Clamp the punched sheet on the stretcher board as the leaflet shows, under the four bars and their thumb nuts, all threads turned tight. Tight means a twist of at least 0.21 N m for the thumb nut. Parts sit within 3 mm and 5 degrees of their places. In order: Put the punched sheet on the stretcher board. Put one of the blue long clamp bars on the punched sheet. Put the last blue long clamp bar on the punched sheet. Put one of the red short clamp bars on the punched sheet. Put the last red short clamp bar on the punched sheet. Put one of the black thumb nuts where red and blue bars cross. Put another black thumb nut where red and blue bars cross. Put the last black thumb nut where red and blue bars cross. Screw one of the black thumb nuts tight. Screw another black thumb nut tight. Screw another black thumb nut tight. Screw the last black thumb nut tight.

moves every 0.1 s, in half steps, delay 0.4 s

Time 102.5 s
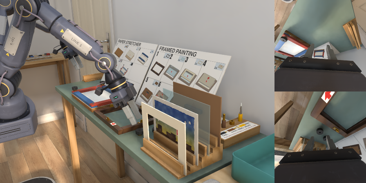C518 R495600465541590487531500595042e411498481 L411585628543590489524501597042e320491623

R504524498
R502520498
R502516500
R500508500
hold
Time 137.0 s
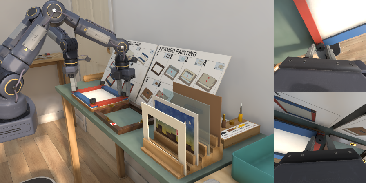C518 R479603548500600500582500442038e412505534 L411602580500600501507501400038e358509626

R498498500498410500500 L498498500500410498500
R498498498500390500500 L498498498500390500500
R498498498502388500500 L500498498500388500500
R498498498500388500500 L500500500500388500500
R498498500500390500500 L498498500500388498500
R498498500500388500500 L498498500500388500500
R498498500500386500500 L498498500500386500500
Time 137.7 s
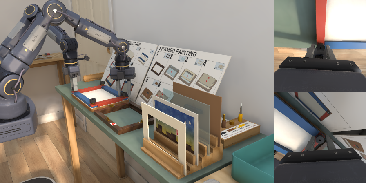C518 R479603548500600500600500500038e414504527 L411602580500600500563500422038e357505620

R498498500500386500500 L498500500502386500500
R498498500500388500500 L498498500502386500500
R498498498500390500500 L498498498500390500500
R498498500500386500500 L498498500500388498500
R498498500500386500500 L496500500500388498500
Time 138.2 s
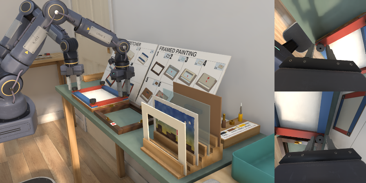C518 R479603548500600500553500585038e418504519 L412602580500600500599500513038e355499612

R498498500500388500500 L498498500500388500500e498490472
R498498500500388500500 L498498500500388500500
R498498500500386500500 L498500500500386500500
R498498500500388498500 L498500498500388500500
R496500500500386498500 L498498500500386500500
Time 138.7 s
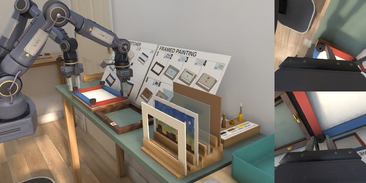C518 R479603548500600500458500591038e421505511 L411603580500600500543500590038e354496604

R496500500500388500500 L498498500500388500500
R498498500498388500500 L498498500500386500500
R498498500498388500500 L498500500502388500500
R498498500500388500500 L498498500502388500500
R498498500500386500500 L498498500500386498500
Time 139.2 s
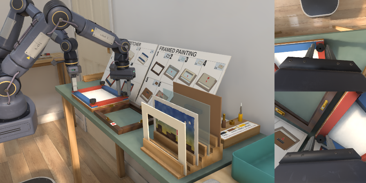C518 R478603548501600500401500512038e424507505 L411602580500600500446500584038e353493594

R498498500500388500500 L498498500500388498500
R498498500500388500500 L496500500500388500500
R498498500500390500462 L498500500500392500462
R498498500500416500500 L498500500500416500500
R498498500500442500500 L498498500502442500500
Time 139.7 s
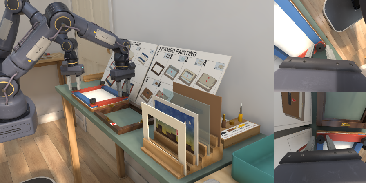C518 R479603548500600500437500423038e427510499 L412602580500600500400500499038e352492583

R498498500500472498500 L498498500500472500500
R496498500500496498500 L498498502500498500500
R496498500500544500500 L496500500500544500500
R496498500500586500500 L496500500500586500500
R496498500500610500500 L496500500500608500500
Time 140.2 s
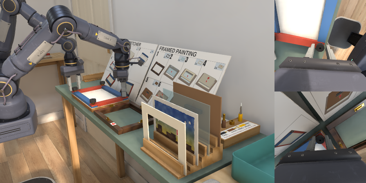C518 R479603548500600500506500400029e429512496 L412602580500600500427500431035e352493575

R496498500500612500500 L496500500500612500500
R496498502500612500500 L496500500498612500500
R498498502500614500500 L496500500498614500500
R498498502500612500500 L496500500498612502500
R498498502500612500500 L496500500500612502500
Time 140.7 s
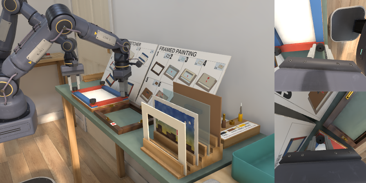C518 R479603548500600500450500414028e427509500 L412602580500600501401500483029e352492583

R498498502502614500500 L496498500500614502500
R500498504502612498500 L496498500500612502500
R500498504500612498500 L496498500500612502500
R500498504500614498500 L496498500500612502500
R500498502500614498500 L496498500500614502500
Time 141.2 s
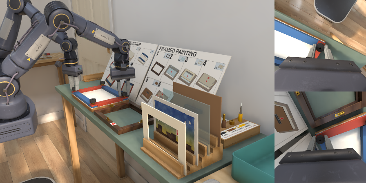C518 R478603548500600500400500497028e424507505 L412602580500600500434500575029e353493594

R502498502502612498500 L496498500500612502500
R502498502500614498500 L496498500500614500500
R502498500500612498500 L496498502500612502500
R502498500500614498500 L496498502500614502500
R502498500500614498500 L496498502500612502500
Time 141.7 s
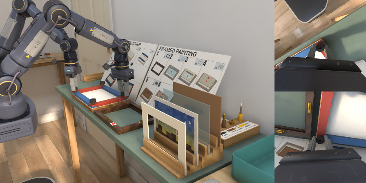C518 R478603548500600500444500583028e421505512 L412603580500600500529499596029e354496604

R502498498500614498500 L496498500500612502500
R502498498500614498500 L496498500500614502500
R502498498500612498500 L496498500500612502500
R502498496500614498500 L496498500500614502500
R502498496500614498500 L496498500500612502500
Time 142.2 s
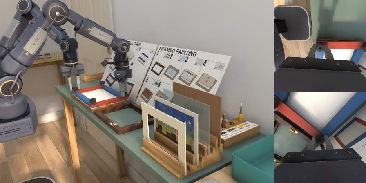C518 R478603548499600500540500591028e417504519 L412603580501600500596499527029e355500613

R502496496500612498500 L496498500500612502500
R500496496498612498500 L496498500500612502500
R500496496498610500510 L496498500500610502510
R500496498500586500500 L496498500500586502500
R500496498500558498500 L496498500500556502500
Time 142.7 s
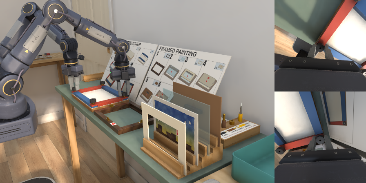C518 R478603549500600501599500515028e414504528 L412603580501600500574499433029e357505621

R500496498500530498500 L496498500500528500500
L498500500500510500500
hold
hold
hold
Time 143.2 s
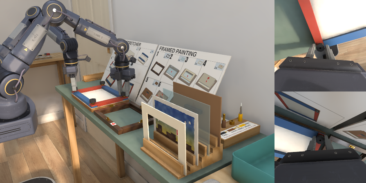C518 R479603548501600500582500443038e411505534 L411602580500600500509500400039e358509626

hold
R498498500498454500500 L498498500500454500500
R498500500498410500500 L498498500500410500500e497486482
R498498498500392500500 L500498498500390500500
R498498498500388500500 L498498498502388500500
R498498498500386500500 L498498500502386500500
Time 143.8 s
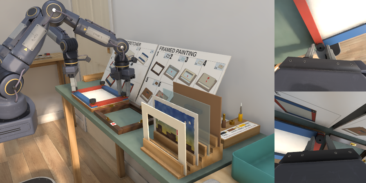C518 R479603548501600500583500445038e412505533 L411603580500600500510500400039e358508625

R498498498500390500500 L498498500500390500500
R498498500500390500500 L500498500500390498500
R498498500500386500500 L498500500502386500500
R498498500500386500500 L496500500502386500500
R498498500500386500500 L498498500500386500500
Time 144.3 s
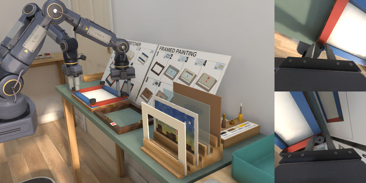C518 R478603548501600500592500538038e415503524 L411602580500600500588500453039e356503618

R498498500498388500500 L498498500500388498500
R498498500498390500500 L498498500500388498500
R498498500500390500500 L498498500500388500500
R498498500500390500500 L498498500500390500500
R498498500500386500500 L498500500500388500500
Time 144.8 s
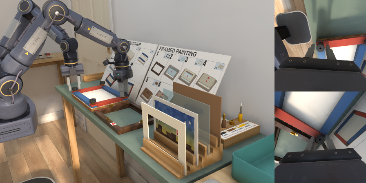C518 R478603548500600500516500599038e419504516 L411602580500600500586500550039e355498609

R498498500500388500500 L498500500500390500500
R498498500500388500500 L498498500500388500500
R498500500500390500500 L498498498500388500500
R498498500500388500500 L498498500502388500500
R498498500500388500500 L498500500502390500500
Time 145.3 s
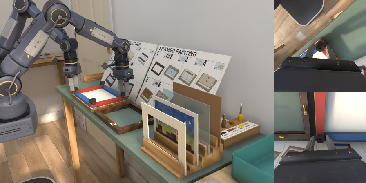C518 R479603548500600500425500566038e422506509 L411603580500600500503500600039e354495600

R498498500500386498500 L498498500500388498500
R496500500500386498500 L496500500500386498500
R496498500500386500500 L498500500500386500500
R498498500498390500500 L498500500500388500500
R498498500500388500500 L498498500500388500500
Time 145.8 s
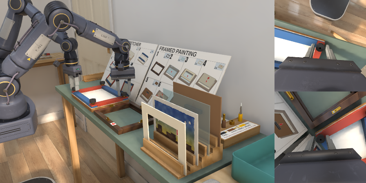C518 R479603548500600500404500472038e425508503 L412602580500600501418500557039e353493590

R498498500500392500462 L496498500500392500462
R498498500500416500500 L498498500500418500500
R498498502500442498500 L498498500502442498500
R498498500500470500500 L498498500502472498500
R498498500500498500500 L498498500500498500500
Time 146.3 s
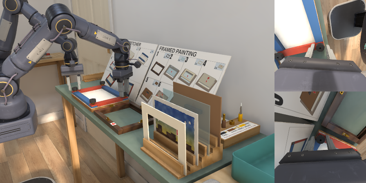C518 R479603548500600500472500404038e428511497 L411602580500600500408500460039e352492578

R498498500500544500500 L498498500500544500500
R498498500500586500500 L498500500500586500500
R498498502500608500500 L498500500500608500500
R498498502500612500500 L498500500498612500500
R498498502500614500500 L498498500498614500500
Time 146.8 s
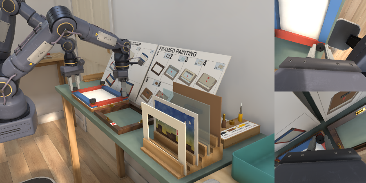C518 R479603548500600500503500400027e429512497 L411602580500600500425500434029e352492576

R498498502500614500500 L496498500498614500500
R498498502500614498500 L496498500500614502500
R498498504500612498500 L496498500500610502500
R500498504500612500500 L496498500500610502500
R500498504500612500500 L496498500500612502500
